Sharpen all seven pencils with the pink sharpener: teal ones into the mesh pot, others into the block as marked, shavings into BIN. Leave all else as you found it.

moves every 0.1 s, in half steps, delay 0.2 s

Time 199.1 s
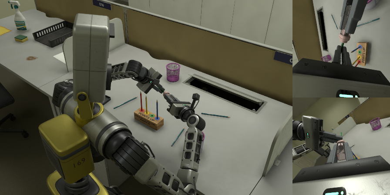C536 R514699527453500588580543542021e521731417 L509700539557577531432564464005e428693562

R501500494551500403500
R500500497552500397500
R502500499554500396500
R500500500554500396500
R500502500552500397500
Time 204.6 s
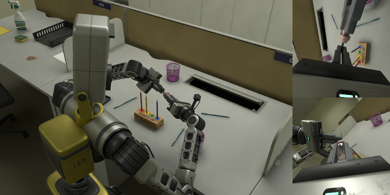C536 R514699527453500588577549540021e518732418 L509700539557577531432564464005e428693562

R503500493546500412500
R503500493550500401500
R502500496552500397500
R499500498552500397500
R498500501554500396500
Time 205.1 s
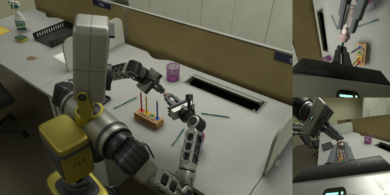C536 R515699526453500588587481546021e518733417 L509700538557577530432564464005e428693562

R500500500554500396500
R500502500552500397500
R500502500554500396500
R500500500554500396500
R500500500552500397500
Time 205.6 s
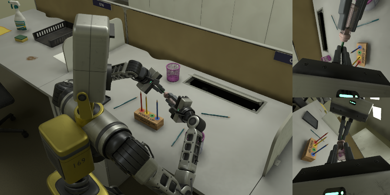C536 R515700526454500589524404512021e517733417 L509700538557577530432564464005e428693562

R500500500552500397500
R500500500554500396500
R500500500554500396500
R500502500554500396500
R501502502553500394500
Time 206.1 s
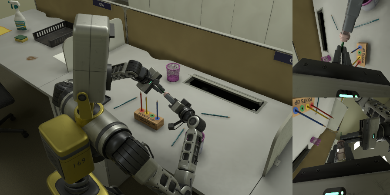C536 R515700526453500588434434465021e517733418 L509700538557577530432564464005e428693562

R501500502554500396500
R500500500552500397500
R500500500552502397500
R502500499554500396500
R500500500554500396500
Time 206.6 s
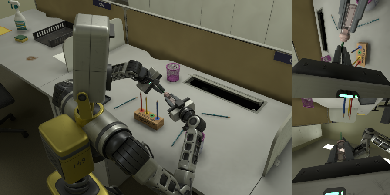C536 R515700526453500588418538457021e517733418 L509700539557577530432564464005e428693562

R500498503554500396500
R497498507552500397500
R496500508548500405500
R497500507539502426500
R498500504513500476500
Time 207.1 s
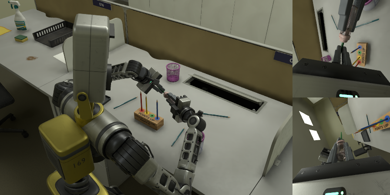C536 R515700527453500588494600497021e517733419 L509700538557577530432564464005e428693562

R498500504485500528500
R498500504467500567500
R497500502454500591500
R497500502448500600500
R498500501448500603500
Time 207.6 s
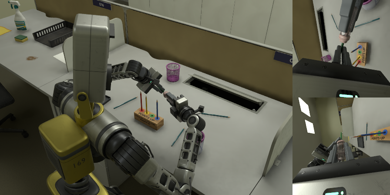C536 R515700527453500588501600501021e516733419 L509700539557577531432564464005e428693562

R498502504448500603500
R498502504448500603500
R497500502446500604500e495502506
R498500501446500604500
R497500502448500603500
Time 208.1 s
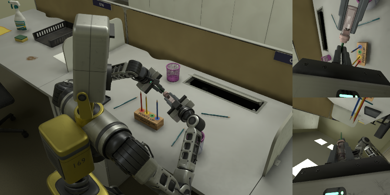C536 R514700527453500588423549460021e516733419 L509700539556577531432564464005e428693562

R497500502448500603500
R497500502448500603500
R497500502448500603500
R497500502448500603500
R497500502448500603500
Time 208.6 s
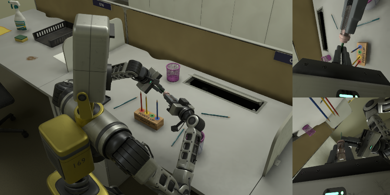C536 R514700527454500589425446461021e516734419 L509700539557577531432564464005e428693562

R497500502448500603500
R500500503448500603500
R500500503448500603500
R500500503448500603500
R497500502448500603500
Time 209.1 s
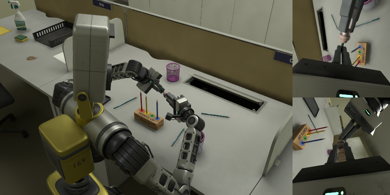C536 R514700527454500589506400503021e516734419 L509700539557577531432564464005e428693562

R498500504448500603500
R500500503448500603500
R500500503448500603500
R500500503448500603500
R500500503448500600500e493502507
